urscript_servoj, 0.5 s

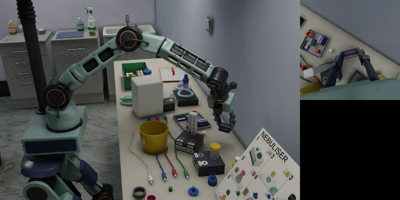R joints 3 50 -14 71 45 55 93, 717 -13 141, 30 36 -88, 78 -62 1, 48. Torso joints 345. Base. Camera 321 -1101 793, 6 90 -43, 100 -8 -2
servoj([0.0448, 0.8667, -0.2504, 1.2334, 0.7802, 0.9585, 1.6188])
rq_move(165)
set_torso([0.345])
set_base([0.000, 0.000, 0.0000])

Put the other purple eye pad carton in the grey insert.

servoj([-0.0770, 0.7191, -0.1902, 1.3599, 0.7020, 1.0169, 1.5231])
rq_move(169)
